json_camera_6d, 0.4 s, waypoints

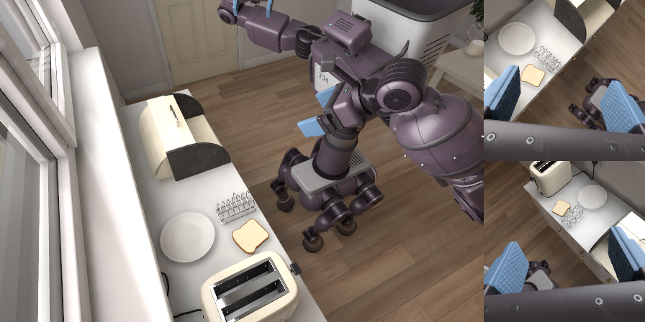R 32 -476 861, -13 98 -13, -99 -12 12, 94. L 162 -104 597, -62 13 78, 50 -69 52, 94. Camera 951, -2 -65 -76
{"right": {"position": [0.032, -0.476, 0.861], "rotation": [-0.099, -0.140, -0.985, -0.986, -0.117, 0.115], "gripper": 0.094}, "left": {"position": [0.162, -0.104, 0.597], "rotation": [-0.607, -0.709, -0.360, 0.503, -0.693, 0.517], "gripper": 0.094}}

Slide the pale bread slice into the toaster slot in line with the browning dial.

{"right": {"position": [0.027, -0.477, 0.856], "rotation": [-0.112, -0.133, -0.985, -0.985, -0.118, 0.128], "gripper": 0.094}, "left": {"position": [0.157, -0.104, 0.593], "rotation": [-0.616, -0.698, -0.365, 0.495, -0.704, 0.510], "gripper": 0.094}}
